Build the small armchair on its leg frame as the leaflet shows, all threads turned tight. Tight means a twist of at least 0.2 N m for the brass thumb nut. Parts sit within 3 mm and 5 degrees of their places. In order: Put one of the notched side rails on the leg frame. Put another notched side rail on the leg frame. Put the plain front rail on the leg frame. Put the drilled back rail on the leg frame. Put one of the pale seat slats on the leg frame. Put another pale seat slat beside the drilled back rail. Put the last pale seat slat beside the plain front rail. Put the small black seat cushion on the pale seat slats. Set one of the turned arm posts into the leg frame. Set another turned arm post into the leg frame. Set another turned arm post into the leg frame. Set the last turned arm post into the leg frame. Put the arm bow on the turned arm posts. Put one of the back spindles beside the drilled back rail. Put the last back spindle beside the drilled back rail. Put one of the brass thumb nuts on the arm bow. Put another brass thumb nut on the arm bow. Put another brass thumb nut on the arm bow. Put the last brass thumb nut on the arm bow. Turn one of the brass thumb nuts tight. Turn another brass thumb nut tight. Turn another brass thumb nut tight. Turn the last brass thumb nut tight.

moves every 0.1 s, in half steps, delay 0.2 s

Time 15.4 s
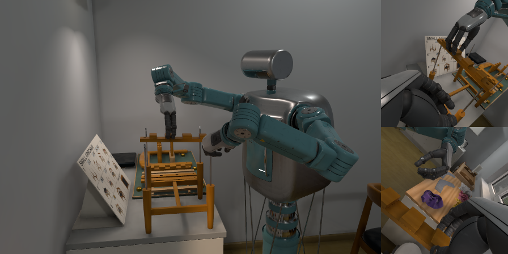C513 R481564511500600499512499401025t516528624i524567625m506568625e501540597 L523569477534557575594475477008t515465624i524442625m506441625e593567446

hold
hold
R498504500501500498500
R496508501501500494500
R498510500e500498498
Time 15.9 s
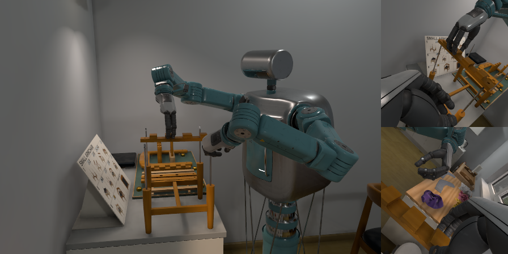C513 R481564511500600500512500401025t516527624i524567625m506567625e501540597 L523569477534557575594475477008t515465624i524442625m506441625e593567446

R498510500e499494502
R500512502e495496505
R500516502e493502506
hold
hold
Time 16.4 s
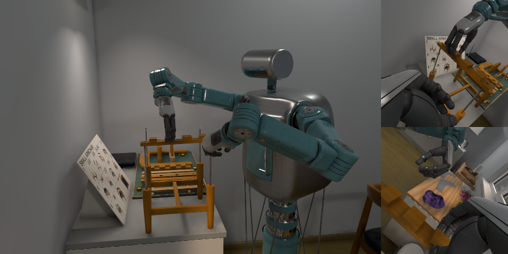C513 R481567511502600500512500401025t516527624i523567625m506567625e501540597 L523569477534557575594475477008t515465624i524442625m506441625e593567446

hold
hold
hold
R500526500502500500500
R500550500e490520511
R500566500e485526516
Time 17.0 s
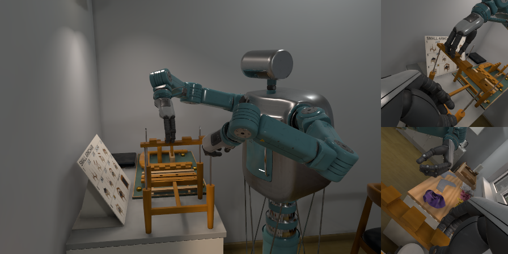C513 R481568511503600500512499401025t516527624i523567625m506567625e500540598 L523569477534557575594475477008t515465624i524442625m506441625e593567446

R500568500
R500570500500498500500
R500570500500498502500
R502570500
R500570500t501522492i499489497m500491496
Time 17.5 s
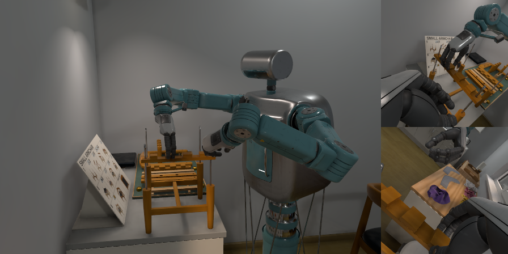C513 R481584511502600501512500401025t516527624i523567625m506567625e497548601 L523569477534557575594475477008t515465624i524442625m506441625e593568446

R500570500502500500500
R502568500e500528500
R502556500
R500540500
R500522500
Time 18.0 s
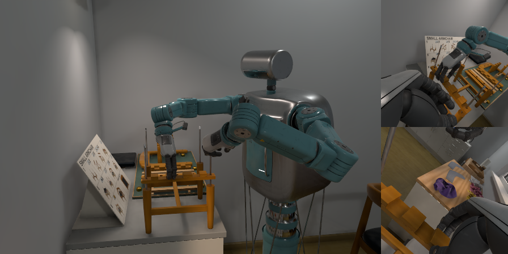C513 R481603511502600502513502401025t516528624i524567625m507567625e496557602 L523569477534557575594475477008t515465624i524442625m506441625e593567446

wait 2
R500502500t501517496i499492498m499493498
Rt500506499i499497499m500497499
Rt500499500i500501500m500501500
Rt500499500i500501500
Rt500499500i500502500m500502500
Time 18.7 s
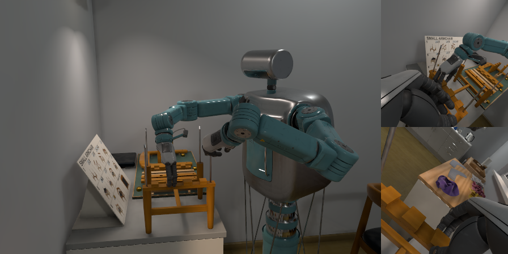C513 R481608511502600502513501401026t516526624i524567625m507567625e496560602 L523569477534557575594475477008t515465624i524442625m506441625e593567446

Rt500498500i500502500m500502500
Rt500497500i500503500m500504500
Rm500502500
Rt500497500m500502500
Ri500501500
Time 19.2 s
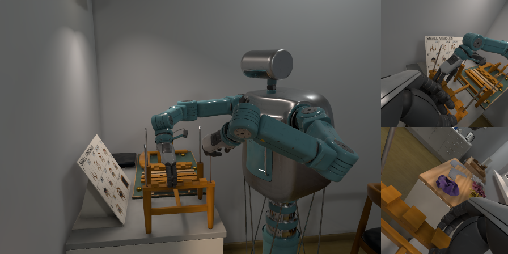C513 R481608511502600502513502401033t516523624i524571625m507571625e496560602 L523569477534557575594475477008t515465624i524442625m506441625e593567446

Rt499499500
Ri500501500
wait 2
R500494500
R500470500
R501442504t500502500i500498500m499498500
R499422521t500505499
R494422543t500501500i500499500
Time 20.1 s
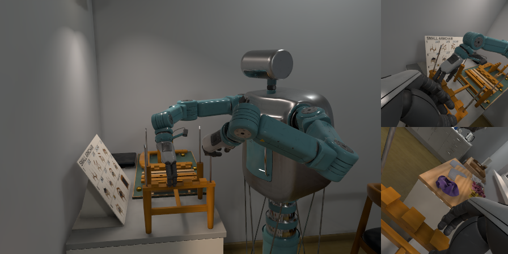C513 R481606511502600502513502401037t515521624i524573625m507573625e496559602 L523569477534557575594475477008t515465624i524442625m506441625e593567446

R489458575t500506500i500498500m500498500e475478576
R486502598500498498500t501512498i499494499m500495499e472498599
R483530609t500498500i500500501m500501500e476516608
R483536609501500496500i500502501m500502501e484524607
R485538608e493526602
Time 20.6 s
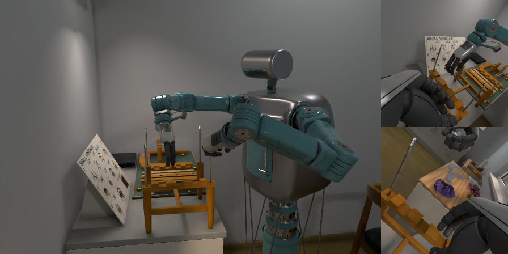C513 R479593525502600501513501401026t515528624i524569625m506569625e491552616 L523569477534557575594475477008t515465624i524442625m506441625e593567446

R484538607i500501500e501524600
R485536608501498498500e508522595
R485540608501498496500e516524595
R484538607
R484538607501500498500
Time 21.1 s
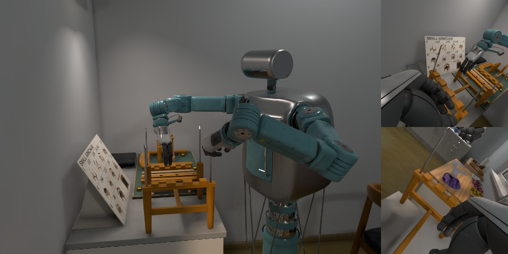C513 R475603554504600502513501401033t515523624i524571626m506571625e490559644 L523569477534557575594475477008t515465624i524442625m506441625e593568446

R484538607501500498500
R484538607501500496500
R485538608
R485536608e538506565
R484536607501500498500e536500557
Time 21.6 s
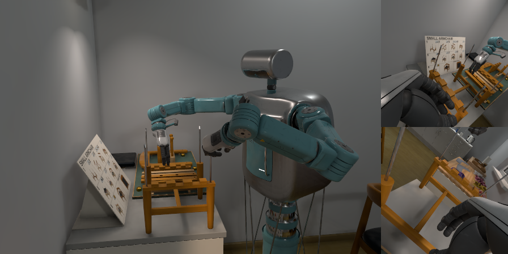C513 R471613582506600501514501401033t515523624i524571626m506571626e497565666 L523569477534557575594475477008t515465624i524442625m506441625e593567446

R484536607
R484538607501500498500
R485538608
R484538607500500498500
R484538607
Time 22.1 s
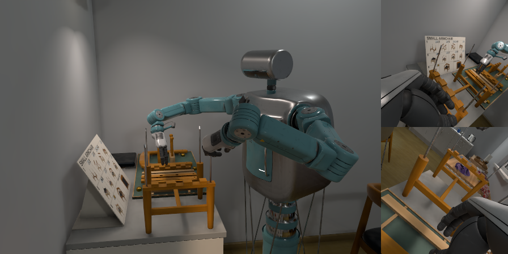C513 R467623610508600502514501401033t515523624i524571626m506571626e507566681 L523569477534557575594475477008t515465624i524442625m506441625e593567446

R484538607501498498500
R484536607501498498500
R484536607501500498500
R484536605501500498500e498504499
R486532590
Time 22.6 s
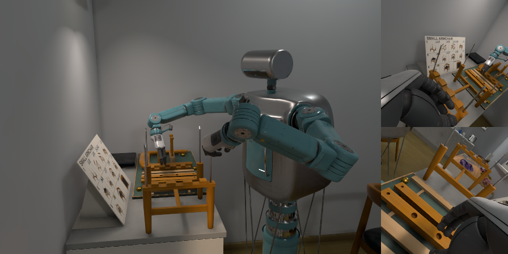C513 R463632638510599501514500401033t515523624i524571626m506571626e514568688 L523569477534557575594475477008t515465624i524442625m506441625e593567446

R489524566
R496514536
hold
R498500500
hold
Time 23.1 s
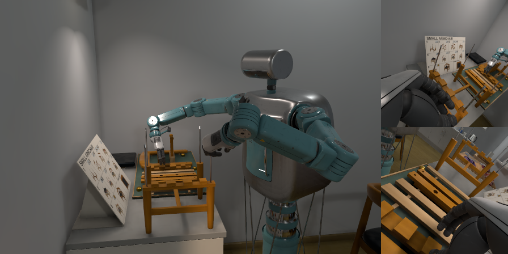C513 R460639659511599502514500401033t515523624i524571626m506571626e513570687 L523569477534557575594475477008t515465624i524442625m506441625e593567446

R500500500500500498500
hold
hold
R501512498
R501524498
